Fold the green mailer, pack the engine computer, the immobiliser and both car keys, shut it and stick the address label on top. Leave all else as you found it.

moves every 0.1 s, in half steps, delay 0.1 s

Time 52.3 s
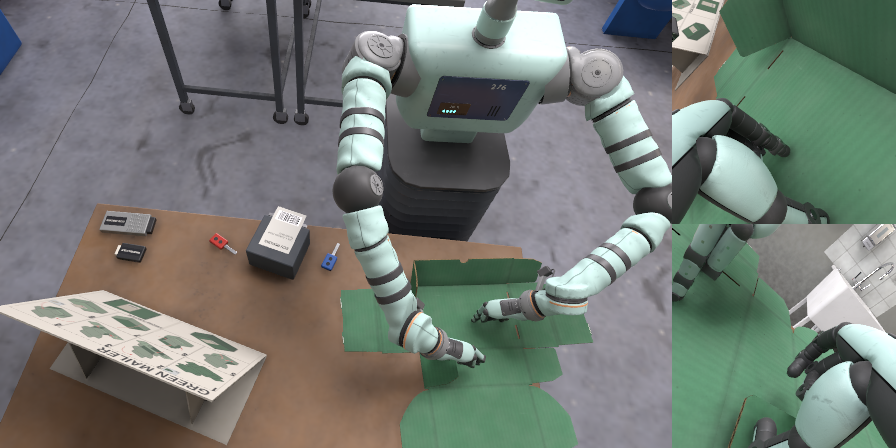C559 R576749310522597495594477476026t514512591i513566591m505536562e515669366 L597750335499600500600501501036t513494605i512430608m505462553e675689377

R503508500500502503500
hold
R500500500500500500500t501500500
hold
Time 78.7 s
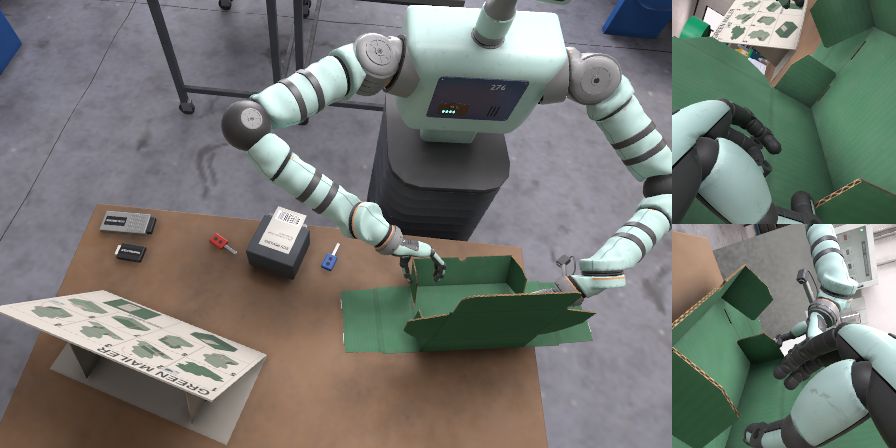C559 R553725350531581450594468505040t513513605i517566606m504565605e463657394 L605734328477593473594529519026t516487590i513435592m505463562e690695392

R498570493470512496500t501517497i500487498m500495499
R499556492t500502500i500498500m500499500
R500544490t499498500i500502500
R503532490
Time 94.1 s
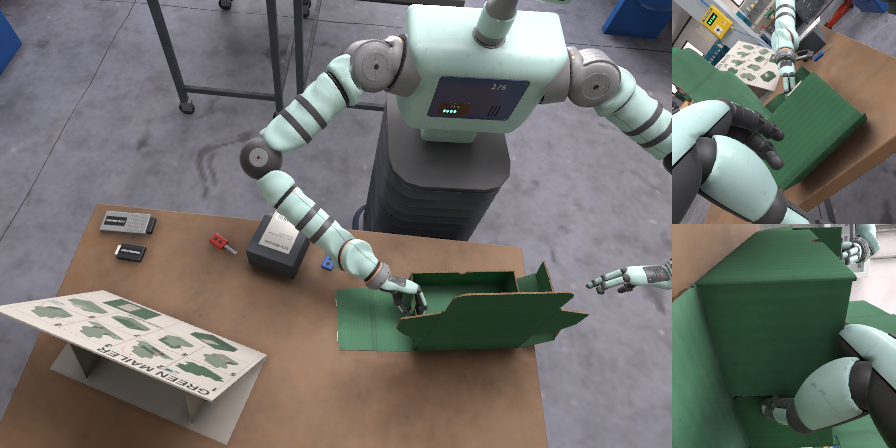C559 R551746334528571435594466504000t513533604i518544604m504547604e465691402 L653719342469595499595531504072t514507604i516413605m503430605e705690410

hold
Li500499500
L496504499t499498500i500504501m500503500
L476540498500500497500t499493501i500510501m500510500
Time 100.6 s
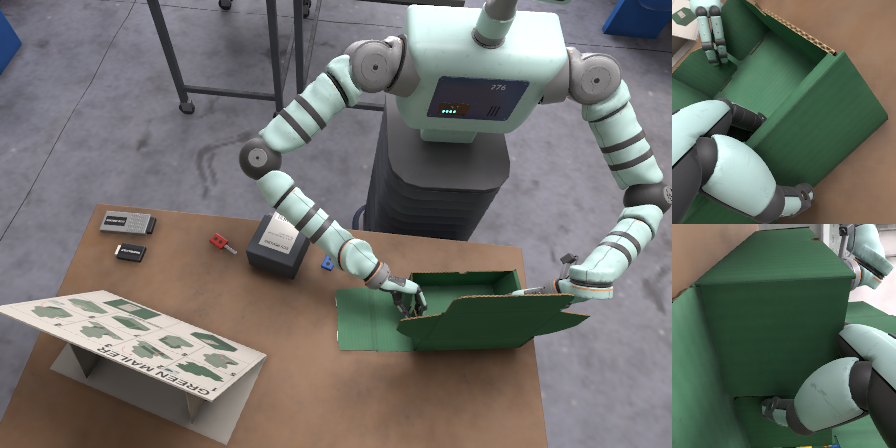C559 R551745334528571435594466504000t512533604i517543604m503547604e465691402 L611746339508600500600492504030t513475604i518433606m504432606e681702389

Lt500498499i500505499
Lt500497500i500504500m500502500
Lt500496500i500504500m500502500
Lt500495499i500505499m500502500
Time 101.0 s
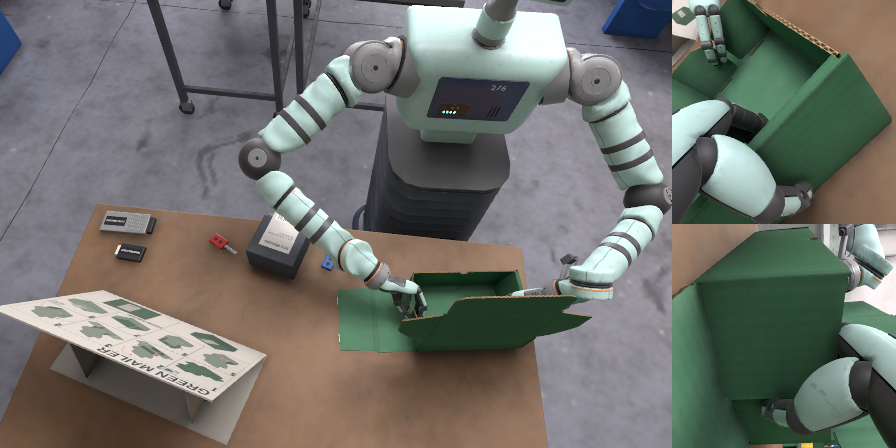C559 R551745334528571436594466504000t512533604i517543604m503547604e465690402 L611746339508600500600492504026t513474603i518436605m504435605e681702389

L502498504t500493499i500507499m500504500
Lt500492498i500508499
Lt501491498m500504499
L502496501499500502500t501490497i499509499m500505499
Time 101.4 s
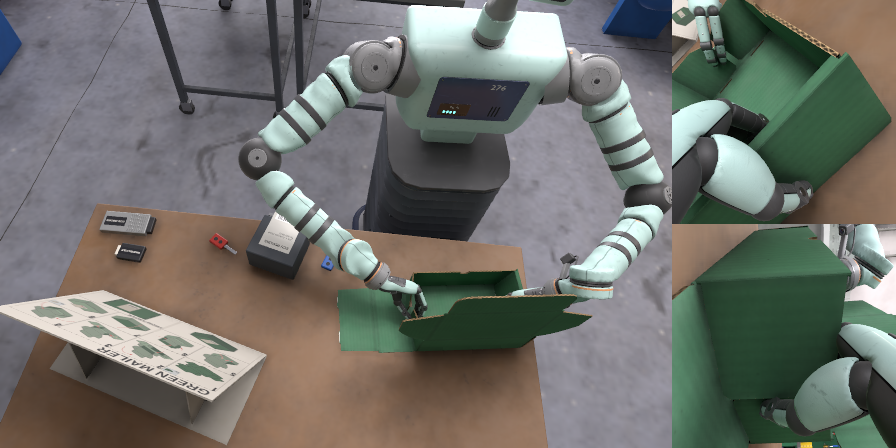C559 R551745334528571435594466504000t512533604i517543604m503547604e465691402 L612746339508600500600492504024t513473604i518437605m504436605e682702390

Lt501488496i499510498
L503496502500500503500t501487496i499511498m500506499
Lt501486495i500512497
L503498502500500503500t501486495i500513497m500507498
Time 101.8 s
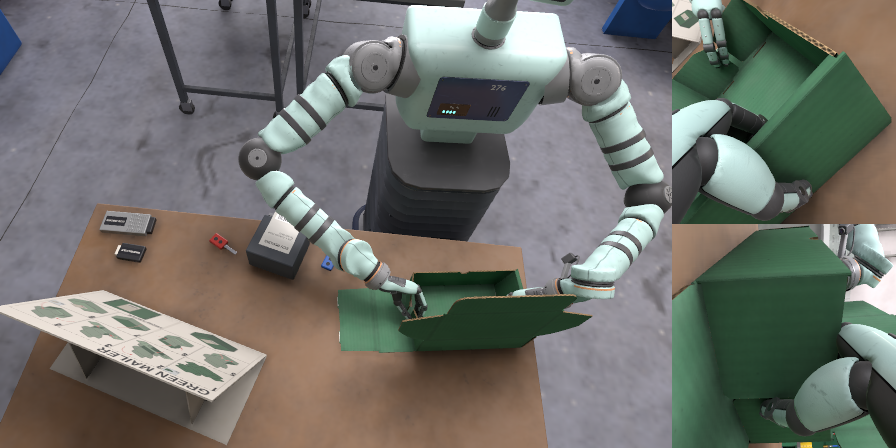C559 R551745334528571435594466504000t512533604i517543604m503547604e465691402 L612746339507600500600493504023t513472603i517437605m503437605e682702390

L503496502t502485494
L504496501499500504500t502484494i500514497m500508498
L504496501t502483494
L504496501499500504500i499515497
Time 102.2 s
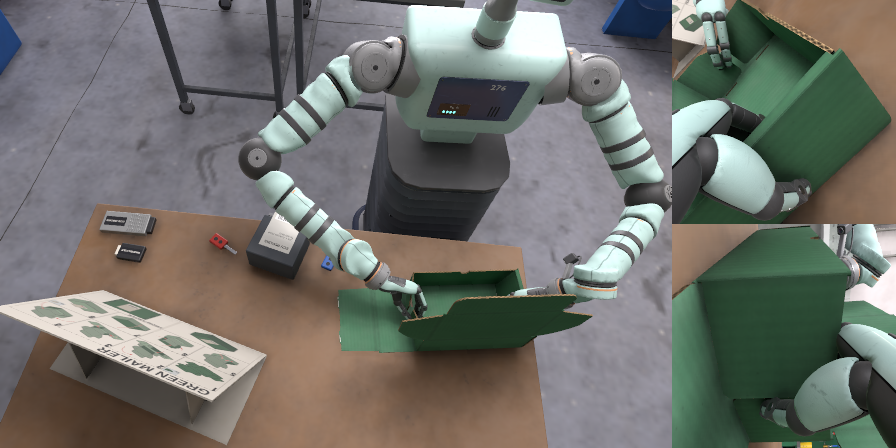C559 R551745334528571435594466504000t512533604i517543604m503547604e465691402 L612746339504600500600496504021t513471603i518438605m503437605e683702391

Lt502482493i499516496m500508498
Lt502481492i499516495m500509497
R500500503
Lt502480491i500516495m500508497
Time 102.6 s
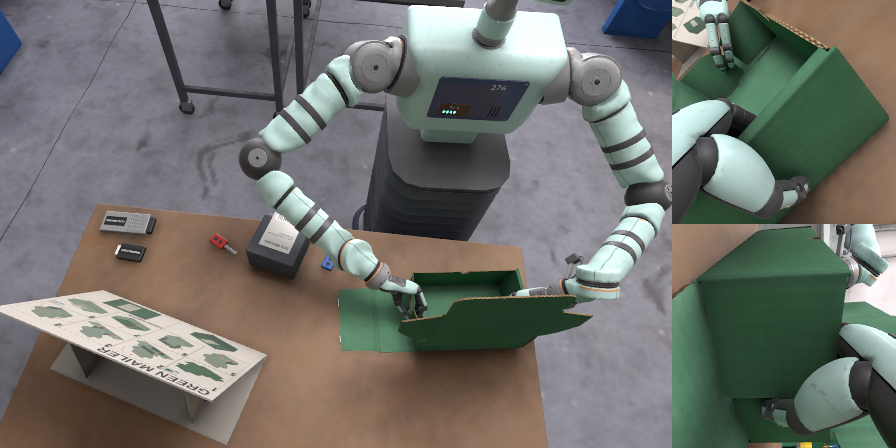C559 R551745334528571435594466504000t512533604i517543604m503547604e465691402 L613746339503600500600497504015t513468602i517442605m503441605e683703392

hold
Lt503481491i500515495m501507498
Lt502483492i499513496m501505499
Lt503482491i499514495m500506499
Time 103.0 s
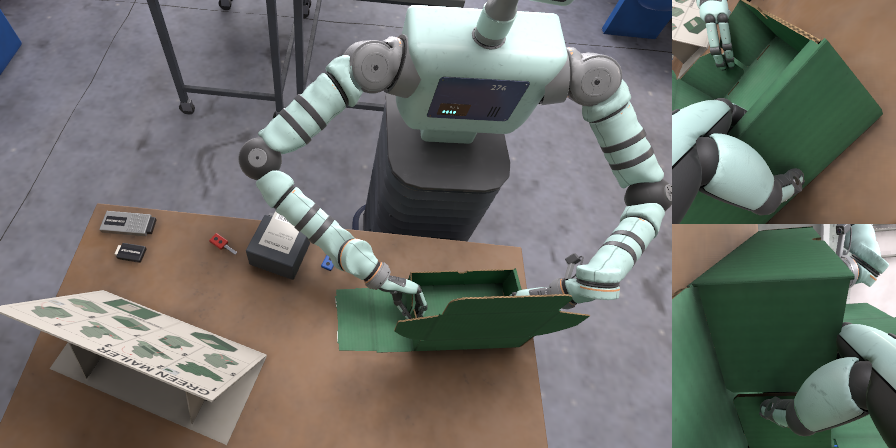C559 R551745334528571435594466504000t512533604i517543604m503546604e465691402 L613746339503600500600497504004t513463601i518446604m504445603e683702392

L499498502t503481490i499515495m500507498
L500502503500500503500t503479489i500517494m500508498
L500506503501500506500t503478488i500518493m500508497
L502508501499500507500t503476487m500509497
L502506501498500509500t504475486i498519492m500509496
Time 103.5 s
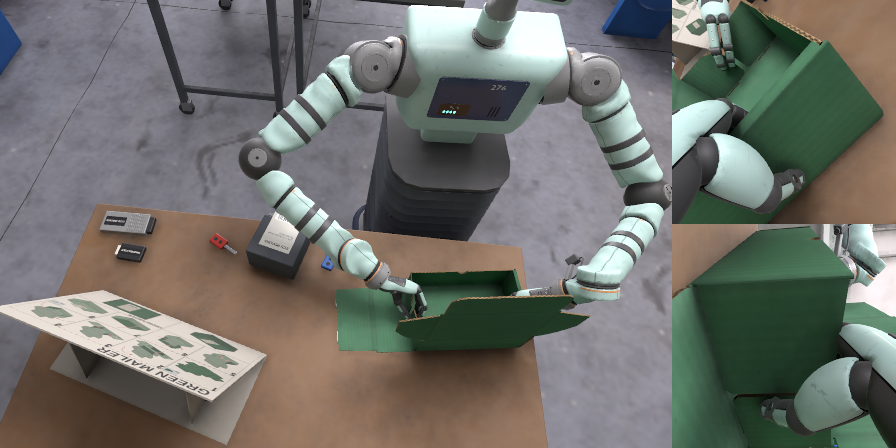C559 R551745334528571435594466504000t512533604i517543604m503546604e465691402 L613747339500600500600500504004t513463601i518447604m503446604e683703393

L502506501499500507500
L502508501t504474484i499521491m501510495
L502508501502500501500
Lt505473483i502522490m501511495
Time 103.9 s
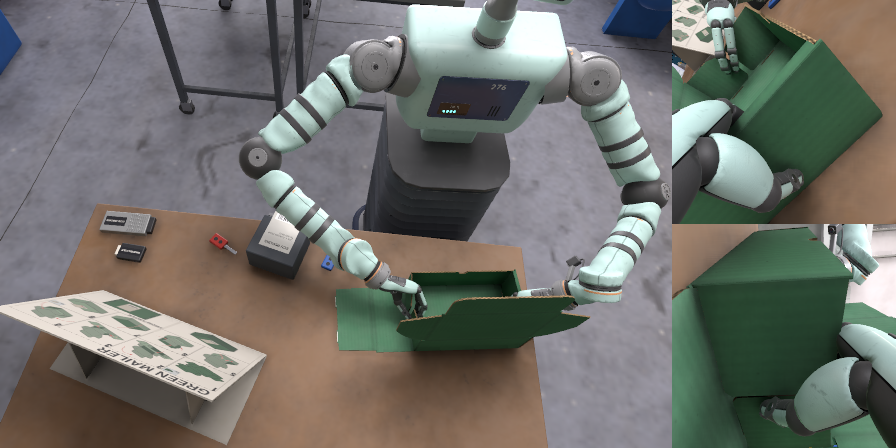C559 R551745334528571435594466504000t512532604i517543604m503546604e465691402 L613748340495600500600505504003t512462601i515447604m503446604e684705394

L502508501500500500500
Lt505472482i499523489m500512495
hold
Lt503479489i499517494m501509497
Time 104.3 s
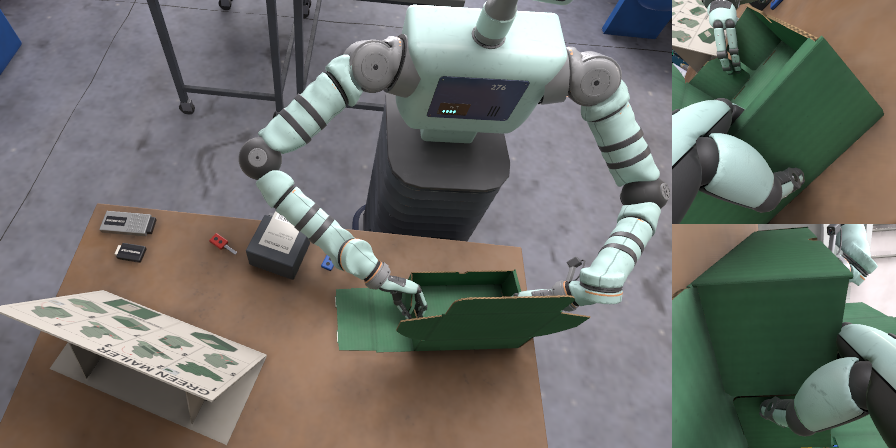C559 R551745334528571435594466504000t512533604i517543604m503546604e465691402 L613748339494600500600506504003t513462601i518447604m503446604e684705395

L500514503500500500500t501494497i501506498m501503499
L502520504t501501500i502500500m501500500
L502524504500500500500t500501500i501499500m500499500
L502524504500500500500t501501500i501498500m500498500
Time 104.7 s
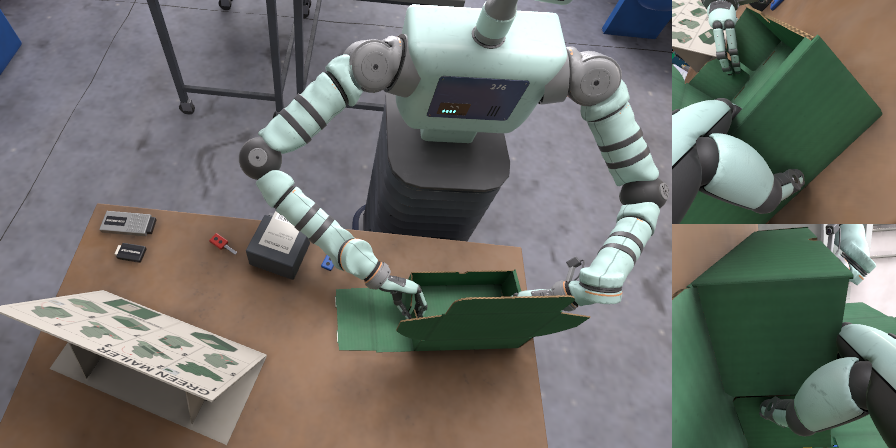C559 R551745334528571435594466504000t512533604i517543604m503546604e465691402 L613748340493600500600507504005t513464602i517446604m504446604e683706395

L503524502t500501500i501497500m500497500
L503524502t500509500i501493500m500493500
Lt500519502i500491501m500491501
Lt500520502i499493501m500493501
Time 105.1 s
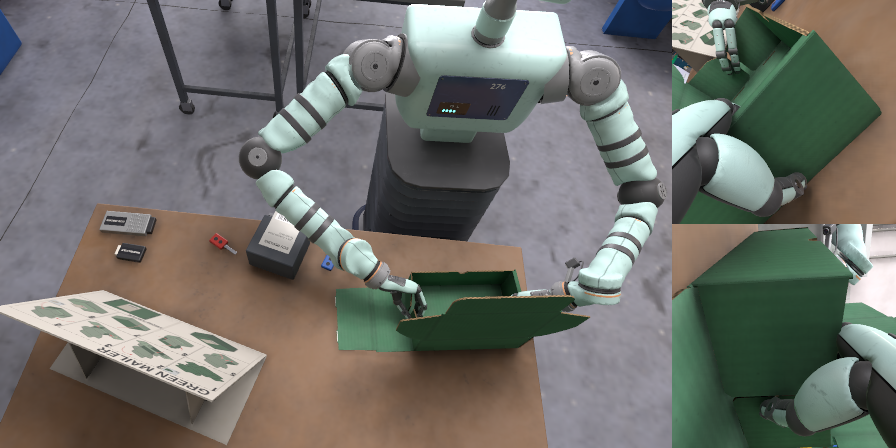C559 R551745335528571435594466504000t512532604i517543604m503546604e465691402 L612749340492600499600508504012t513467602i519443604m504442604e683707395

Lt500512502i499498501m500498501
L505526504i499500500
hold
hold
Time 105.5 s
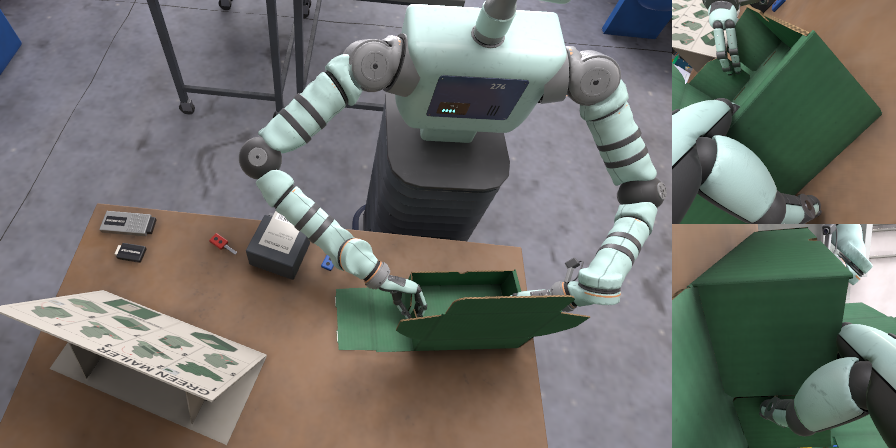C559 R551745335528571435594466504000t512532604i517543604m503546604e465691402 L612749340491600499600509504035t513485604i518437605m503437605e683707395

R502498501t502507498i500496498m500496498 L503512502501500493500t500502500i500497500m500497500
R502494501t501502500i500499500m500499500 L500502503500500487500t500508500i500492500m500491500
R500492500t500499500i500501500m500501500 L493496502502500476500t500513500i500486500m500486500
R500488500t500499500i500501500m500502500 L488492503501500467500t500513500i500487500m500487500
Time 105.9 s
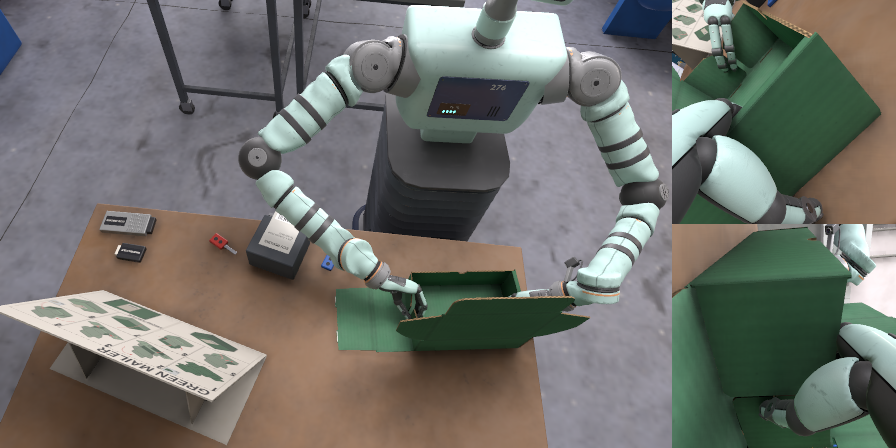C559 R551745334528571435594466503001t512532604i517544604m503547605e465690402 L612749340497600500600503504044t513489605i518432605m503432605e683706394

R500484503t500498500i500502500 L489492501499500466500m500492500
R499476504t500498500i500503500m500502500 L490492502500500472500
R500456503t500494500i500508500m500506500 L495494503501500483500
R502438501504498501500t501488500i500514501m500512501
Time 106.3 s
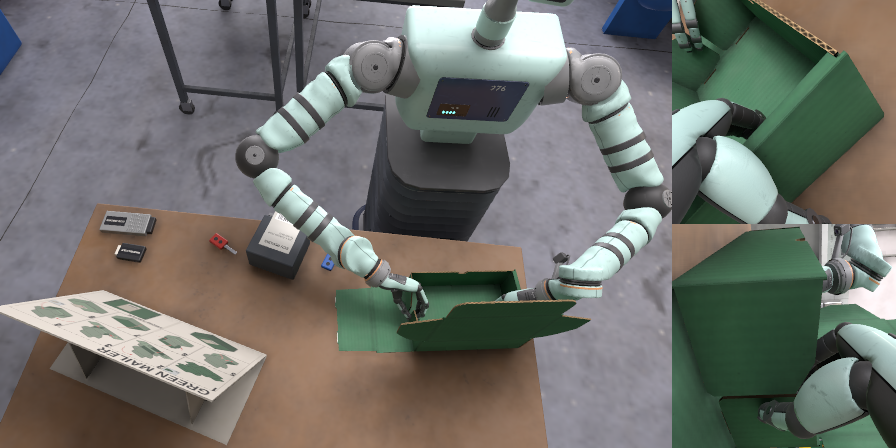C559 R551741334528571435594466504006t512529604i517546604m503549605e464688401 L611748340520598501598480504065t513499605i518421605m503422605e680700387

R494434501521492509500t501484500i500518501m500517500 L502498501
R480440499540486517500t501481500i501520501m500518500
R457460496547486515500t500481500i501520500m500519500 L502502501
R438482494545488511500t500481500i501519500m500519500 L500506503
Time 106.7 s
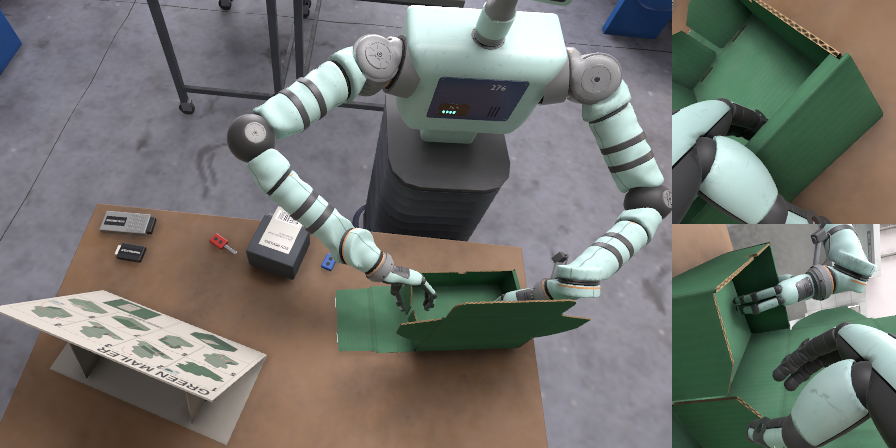C559 R548728335527584452596472504043t513512605i517567606m503568605e464663393 L611748340521598501598479504066t513500605i518421605m503421605e679699386

R418494493543488507500t500485500i500514500m500514500 L498510503
R408498493541490507500i500509500 L499516502
R440500495526494506500 L500516503
R480500497
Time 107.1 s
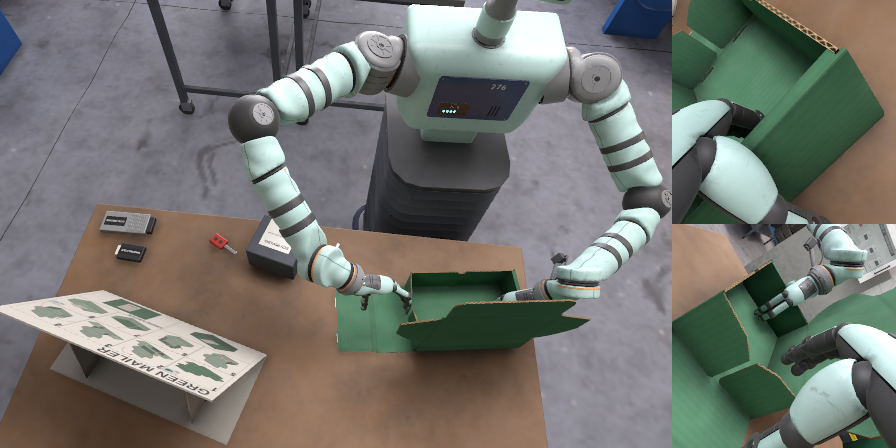C559 R531728334525595480597475504078t513494605i518585606m503584605e467650390 L610749340519598501598481504064t513500604i518423605m503423605e679700386

Rm500501500 L503516502m500497500
Li500497500
Li500496500m500496501
Rt500499500i499500500m500495500 Li501496500
Rt500498499i498502499m500476495 Lm500496501
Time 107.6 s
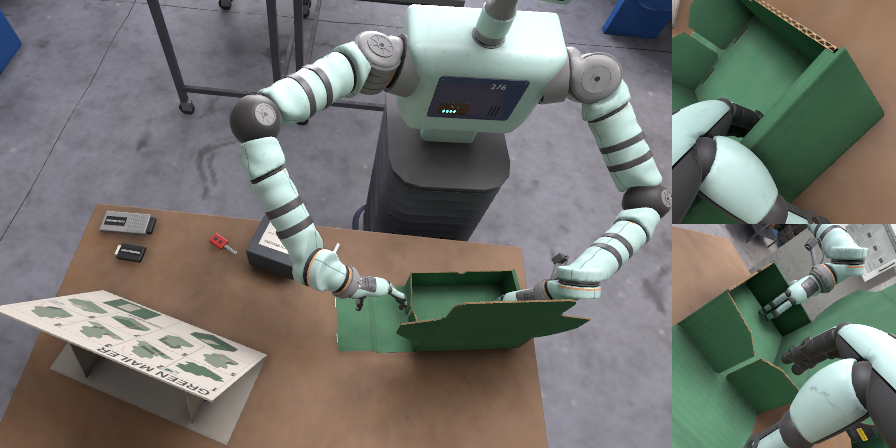C559 R530728334524595483597476504079t513494605i518585605m503585605e468649389 L610749340518598501598482504064t513500604i517423605m503423605e679700386

Rt500497499i496503499m501457477 Li501495499m500495500
Rt500497499i496503498m502459464
Rm502476466 Li501494499
Rm501492480 Lm500494500
